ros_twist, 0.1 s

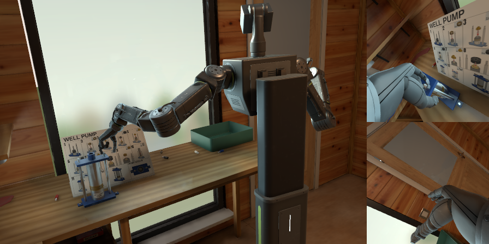R 398 -431 473, 75 65 12, 66 -74 -15, 81, tips 13 -10 103, 18 89 104, 3 90 105, -11 90 102, -24 88 86. L 258 669 221, 0 0 -100, -27 -96 0, 25, tips 13 -16 104, 11 -71 106, 6 -37 62, -8 -33 55, -18 -34 49. Base. Camera -1014 732 656, 91 -31 -26, -34 -94 -8

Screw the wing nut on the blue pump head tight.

right_twist: {linear: {x: 0.000, y: 0.000, z: 0.000}, angular: {x: 0.00, y: 0.00, z: 0.00}}
right_gripper: {position: 0.081}
right_thumb: {thumb_x: 0.000, thumb_y: 0.000, thumb_z: 0.000}
right_index: {index_x: 0.000, index_y: 0.000, index_z: 0.000}
right_middle: {middle_x: 0.000, middle_y: 0.000, middle_z: 0.000}
right_ring: {ring_x: 0.000, ring_y: 0.000, ring_z: 0.000}
right_little: {little_x: 0.000, little_y: 0.000, little_z: 0.000}
left_twist: {linear: {x: -0.006, y: -0.041, z: -0.002}, angular: {x: 0.00, y: 0.00, z: 0.00}}
left_gripper: {position: 0.012}
left_thumb: {thumb_x: 0.000, thumb_y: 0.000, thumb_z: 0.000}
left_index: {index_x: -0.002, index_y: 0.010, index_z: -0.010}
left_middle: {middle_x: 0.000, middle_y: 0.000, middle_z: 0.000}
left_ring: {ring_x: 0.000, ring_y: 0.000, ring_z: 0.000}
left_little: {little_x: 0.000, little_y: 0.000, little_z: 0.000}
cmd_vel: {linear: {x: 0.000, y: 0.000}, angular: {z: 0.00}}
